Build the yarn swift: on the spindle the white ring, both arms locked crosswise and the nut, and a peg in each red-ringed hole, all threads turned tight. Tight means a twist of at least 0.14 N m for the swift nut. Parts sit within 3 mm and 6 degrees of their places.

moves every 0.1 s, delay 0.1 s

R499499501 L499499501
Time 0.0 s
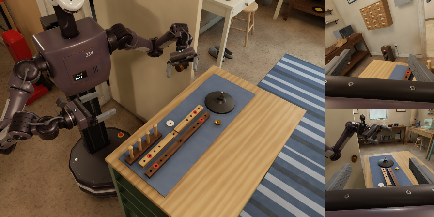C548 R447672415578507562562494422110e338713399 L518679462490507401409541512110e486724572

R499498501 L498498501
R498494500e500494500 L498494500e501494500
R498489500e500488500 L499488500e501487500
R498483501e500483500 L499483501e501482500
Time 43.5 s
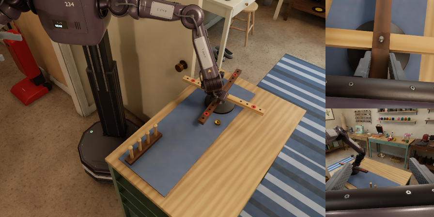C548 R376622427599507491491495401110e286663491 L574750496533580549583500445037e528634499

hold
hold
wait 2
L497491499
L496481496500499500500
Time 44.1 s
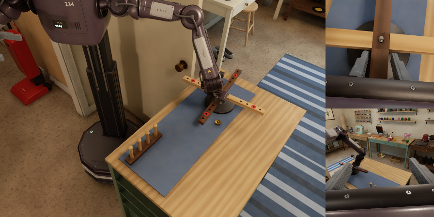C548 R376622427599507491491495401110e286663491 L574750496533580550583500445042e528634499

L495471492499497500500
L494467489498495501500
L494472488496490502500
L495480488495485503500
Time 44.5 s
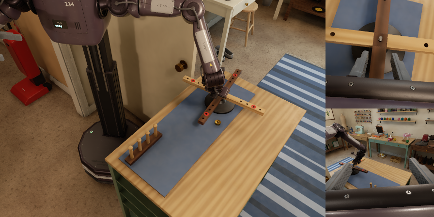C548 R376622427599507491491494401110e286663491 L572739492530581550585500448042e528627502

L496486487494483503500
L496490486494483503500
L496493486494483502500
L496496485493483501500
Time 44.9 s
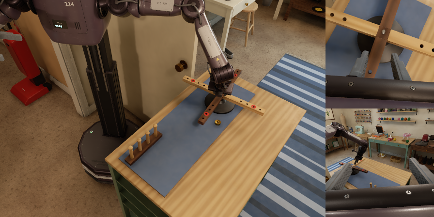C548 R376622427599507491491495401110e286663491 L571732486515587548595500470042e528627501

L497500485493483501500
L497503486493482501500
L498506486493482500500
L498507487493483499500
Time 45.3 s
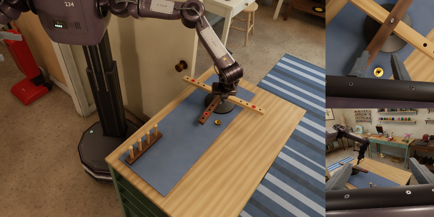C548 R376622427599507491491494401110e286663491 L570732479501591541600500496042e528631498

L498509488493483499500
L498509490493483498500
L498511491493483498500
L499511492493483498500
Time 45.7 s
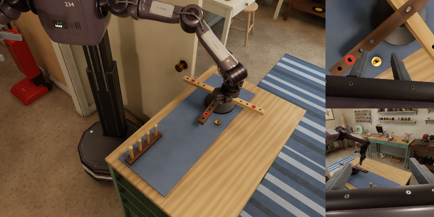C548 R376622427599507491491495401110e286663491 L569737473493595530597500523042e527634496

L499512492493483497500
L499513493493483496500
L499513493493483496500
L499514494493483496500
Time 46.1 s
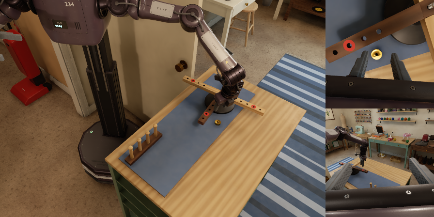C548 R376622427599507491491495401110e286663491 L569743468491598517586500550042e527633498

L500515495494483496500
L500516496494483495500
L500517496495483495500
L500516498495484495500
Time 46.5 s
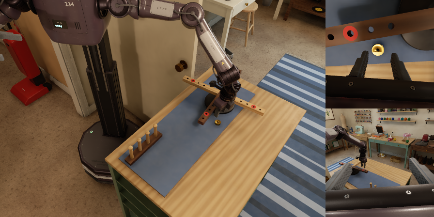C548 R376622427599507491491494401110e286663491 L570751466494600506571500571042e528632499

L500515499496487496500
L500514500497489496500
L500512500498493497500
L499510501499497499500
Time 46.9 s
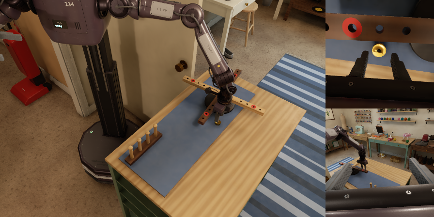C548 R376622427599507491491494401110e286663491 L570758465499600501556500583042e528634499

L500505501
hold
hold
hold
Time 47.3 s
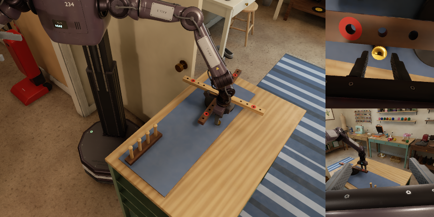C548 R376622427599507491491495401110e286663491 L570760465499600500555500584042e527636499

L499506501
L498512501
L498514501
L499510501500499499500
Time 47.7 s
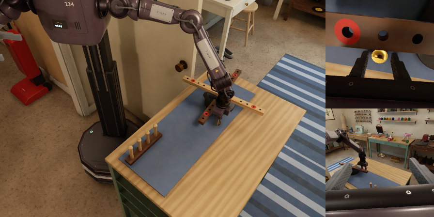C548 R376622427599507491491494401110e286663491 L570764465499600500555500584042e527639498

L499505501
hold
L499499502
hold
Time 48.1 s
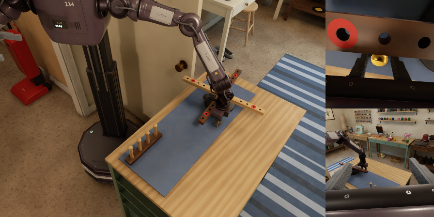C548 R376622427599507491491494401110e286663491 L570766464500600500554500584042e526642498

L499499501500501500460
L499499501500501500460
L499499501500500500460
L498499501500499500463
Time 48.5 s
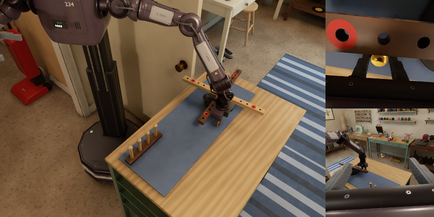C548 R376622427599507491491495401110e286663491 L570766465500600500555500584031e526642498

hold
hold
L499497502
L499490502
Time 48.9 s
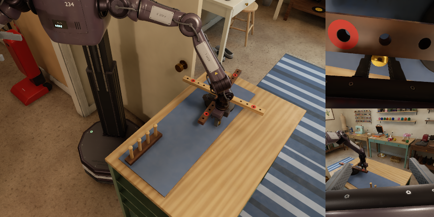C548 R376622427599507491491494401110e286663491 L570766465500600500554500584030e526642498

L500480502
L501468504
L502458509500498500500
L504454518499496500500
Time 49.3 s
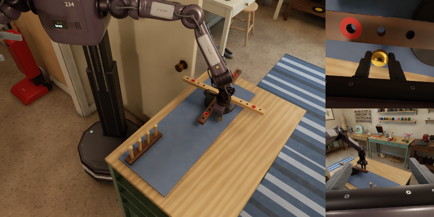C548 R376622427599507491491495401110e286663491 L571756465500600500554499584030e528634500

L507455527499495500500
L510462536500494501500
L513470542500493501500
L514481545500494500500
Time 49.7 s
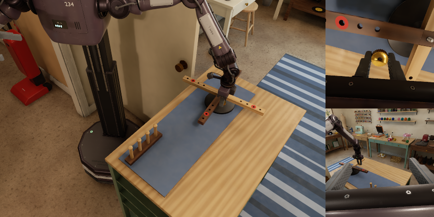C548 R376622427599507491491494401110e286663491 L574739478500600500547500588030e528614505

L514490546500495500500
L512500540500495500500
L510507532500496500500
L506511521
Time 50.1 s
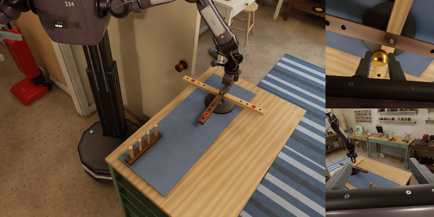C548 R376622427599507491491494401110e286663491 L581736496500600500539500592030e527609509

L503510513
L500505506
hold
hold
